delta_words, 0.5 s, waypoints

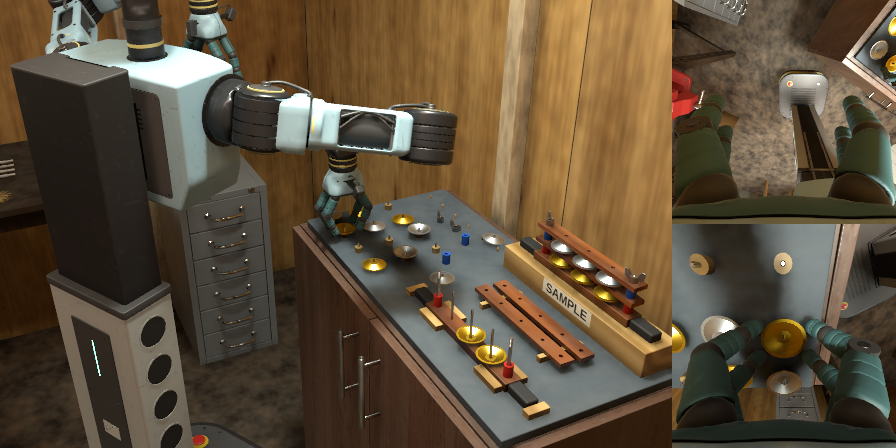R -1 782 1429, 0 100 0, -91 0 -40, 40, tips 19 -28 131, 19 28 131, -19 28 131, -19 -28 131. L -288 498 1616, 0 100 0, 81 0 -59, 112, tips 19 66 131, 19 -66 131, -19 -66 131, -19 66 131. Base. Camera 831, -1 48 88, 100 2 0

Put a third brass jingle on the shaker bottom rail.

R right 0 tipaway 0 close 19t500510500i500490500m500492500r500510500 L right 0 tipaway 0 B500500500
